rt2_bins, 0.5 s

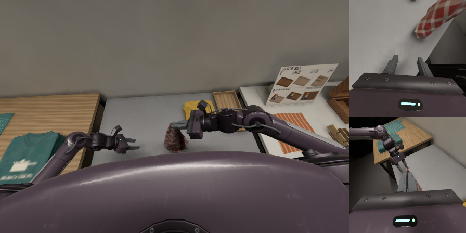R 316 -24 1156, 22 85 -48, 93 -33 -17, 3. L 322 212 920, 11 -60 -79, -80 -52 29, 51. Base. Head -6 62. Camera 117 -4 1614, 47 -5 -88, -10 -100 0

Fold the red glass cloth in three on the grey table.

0 128 129 128 128 128 128 243 128 128 128 128 128 128 138 112 219 128 128 128
